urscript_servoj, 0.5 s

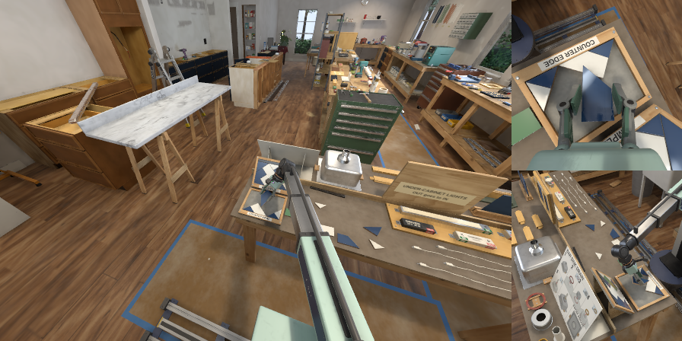R joints -19 82 168 159 31 -98 45, 694 348 887, -40 40 -82, 48 86 19, 52. Torso joints 688. Base. Camera 35 196 1685, 71 23 -66, 31 -95 0
servoj([-0.3364, 1.4387, 0.168, 0.159, 0.5414, -1.7084, 0.7873])
rq_move(117)
set_torso([0.688])
set_base([0.000, 0.000, 0.0000])

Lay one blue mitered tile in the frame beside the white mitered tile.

servoj([-0.3944, 1.3615, 0.188, 0.179, 0.8089, -1.7172, 1.1576])
rq_move(143)
